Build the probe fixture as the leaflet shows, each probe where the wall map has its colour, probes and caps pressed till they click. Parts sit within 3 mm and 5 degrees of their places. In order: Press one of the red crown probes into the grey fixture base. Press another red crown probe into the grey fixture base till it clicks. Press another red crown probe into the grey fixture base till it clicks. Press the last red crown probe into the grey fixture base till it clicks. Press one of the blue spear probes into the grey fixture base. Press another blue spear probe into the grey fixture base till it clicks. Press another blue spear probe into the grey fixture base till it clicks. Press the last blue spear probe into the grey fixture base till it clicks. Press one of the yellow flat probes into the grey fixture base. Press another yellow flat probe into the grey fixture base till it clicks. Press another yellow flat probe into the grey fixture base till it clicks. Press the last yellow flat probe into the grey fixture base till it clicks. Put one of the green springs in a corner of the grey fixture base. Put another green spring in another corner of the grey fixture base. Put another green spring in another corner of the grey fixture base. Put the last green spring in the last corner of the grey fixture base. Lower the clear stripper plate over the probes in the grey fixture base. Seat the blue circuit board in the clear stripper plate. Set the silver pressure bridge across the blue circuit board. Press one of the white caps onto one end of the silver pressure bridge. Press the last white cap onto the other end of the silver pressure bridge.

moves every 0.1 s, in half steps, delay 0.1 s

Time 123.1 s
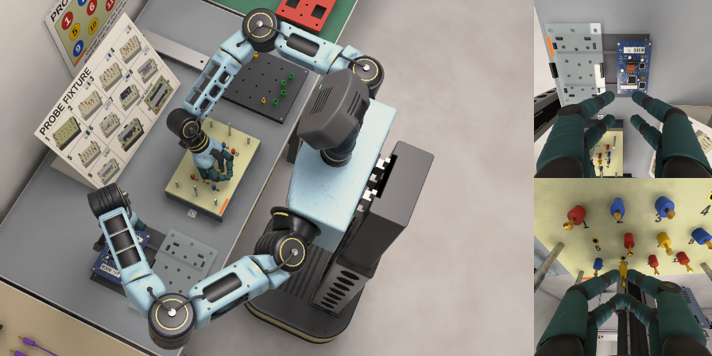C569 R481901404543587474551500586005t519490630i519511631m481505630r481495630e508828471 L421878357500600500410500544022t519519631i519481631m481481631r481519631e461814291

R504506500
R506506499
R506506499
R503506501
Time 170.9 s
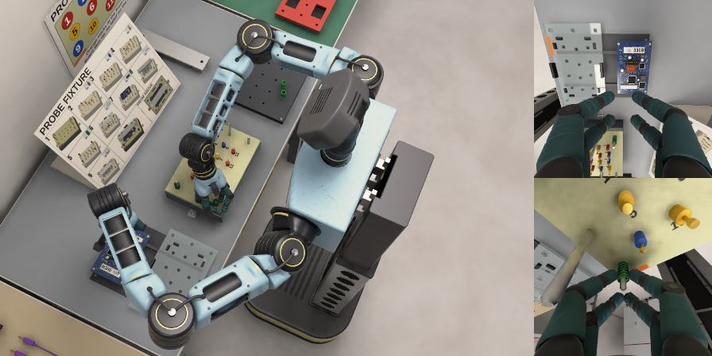C569 R478904382521591463587500549013t518486631i519515631m481509631r481494631e505831465 L421878357500600500410500544022t519519631i519481631m481481631r481519631e461814292

Rt500492500i500507500m500511500r500487500
Rt500497500i500502500
Rm500507500
hold
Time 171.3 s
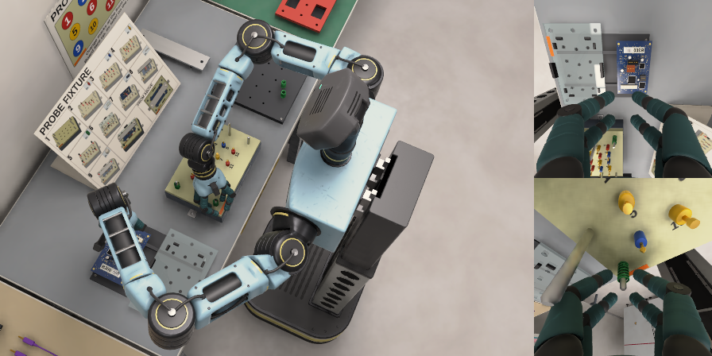C569 R478904382521591463587500549025t518479631i519521631m481518631r481483631e505831465 L421878357500600500410500544022t519519631i519481631m481481631r481519631e461814292

R503498501
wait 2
R503494501
R503480501
R505464506
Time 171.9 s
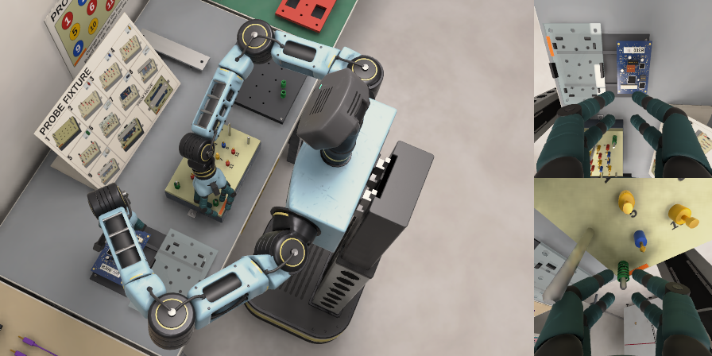C569 R478904382521591463587500549023t518481631i519520631m481520631r481480631e505831465 L421878357500600500410500544022t519519631i519481631m481481631r481519631e461814292

R516444524
R528432544e529454551
R542436575 Le499498503
R555450598
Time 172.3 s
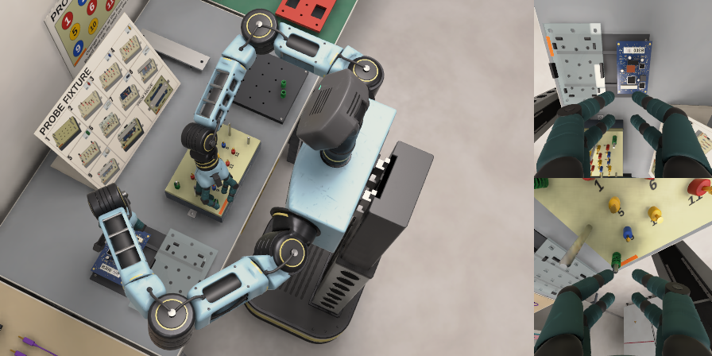C569 R480895386520591463587500549023t518481631i519520631m481520631r481480631e507827469 L421878357500600500410500544022t519519631i519481631m481481631r481519631e461814292

R562466612
R567480619
R568492620
R569500622
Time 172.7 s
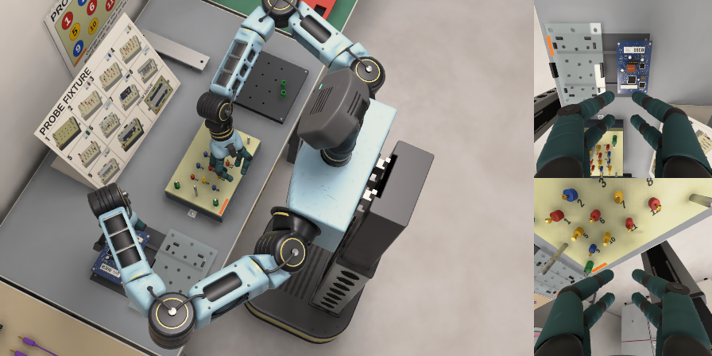C569 R490889405520591463587501548023t518481631i519520631m481520631r481480631e519821484 L421878357500600500410500544022t519519631i519481631m481481631r481519631e461814292

R569508622
R571512621
R570516619
R570520619
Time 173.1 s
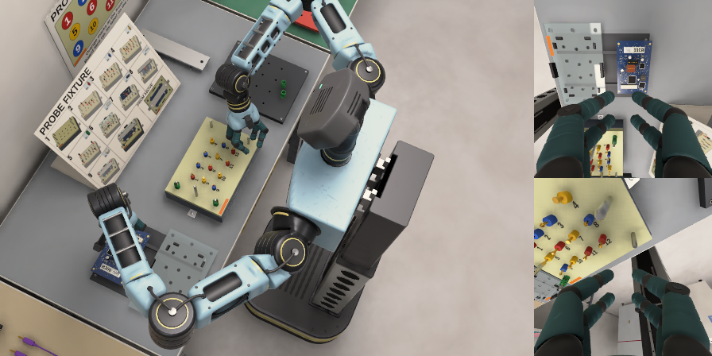C569 R501890425520591463588501548023t518481631i519520631m481520631r481480631e538822498 L421878357500600500410500544022t519519631i519481631m481481631r481519631e461814292

R568524620
R568528620
R567532619
R568536616
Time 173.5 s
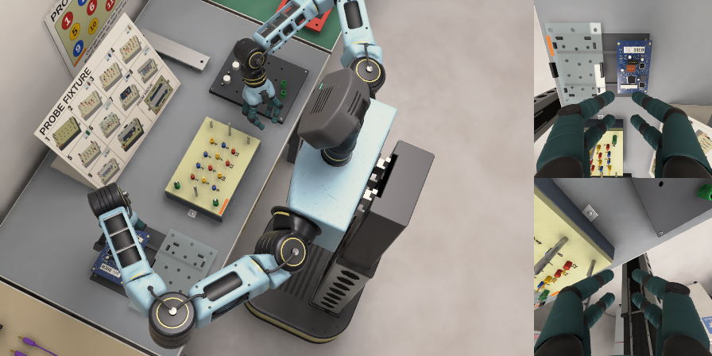C569 R511894445520591462587501548023t518481631i519520631m481520631r481480631e561825504 L421878357500600500410500544022t519519631i519481631m481481631r481519631e461814292

R566540615502500499500
R564544611
R558546599
R548546581
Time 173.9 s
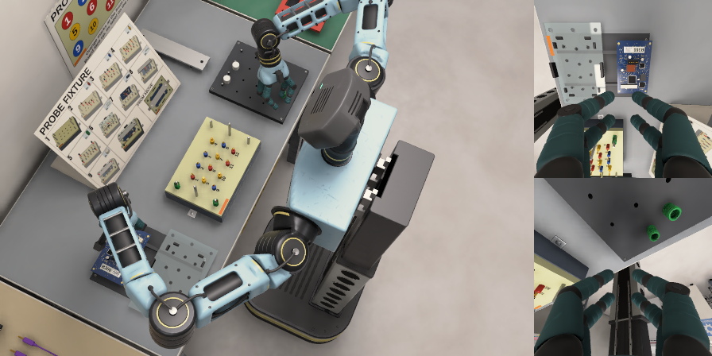C569 R522901464519591462588501548023t518481631i519520631m481520631r481480631e580829503 L421878357500600500410500544022t519519631i519481631m481481631r481519631e461814292

R536544556
R522540536
R512526516
hold
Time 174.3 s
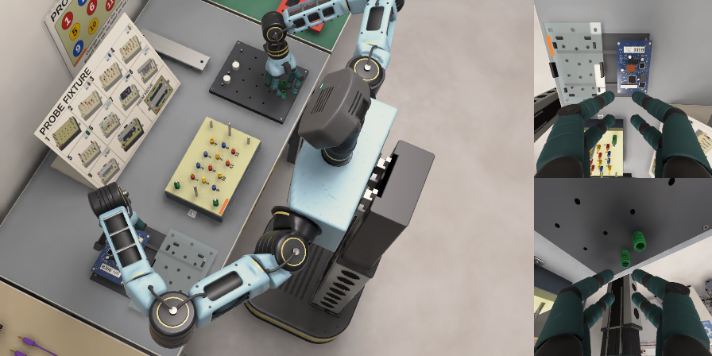C569 R527908473520590462588501548023t518481631i519520631m481520631r481480631e587831502 L421878357500600500410500544022t519519631i519481631m481481631r481519631e461814292

R504504503
hold
R502500499
hold
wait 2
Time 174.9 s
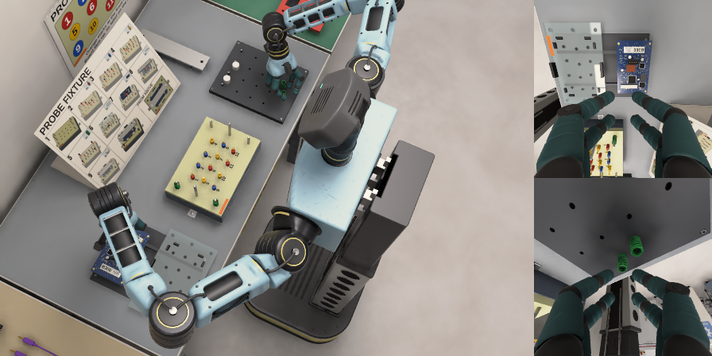C569 R527909474520591463587500548023t518481631i519520631m481520631r481480631e587831502 L421878357500600500410500544022t519519631i519481631m481481631r481519631e461814292

hold
R501500497
R500500496
hold
R501498497
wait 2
R503510496
